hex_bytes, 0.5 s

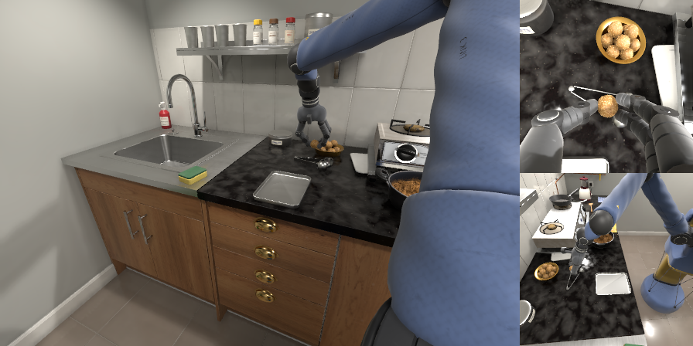R 227 308 928, 23 93 29, 92 -10 -39, 27, tips 0 -25 176, 15 25 178, -15 25 178. Base. Head -43 26. Camera 422, 0 44 90, 100 0 0

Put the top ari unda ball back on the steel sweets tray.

2AB6B25EF7887D994AEB7800800800800800800800800800800800800800800
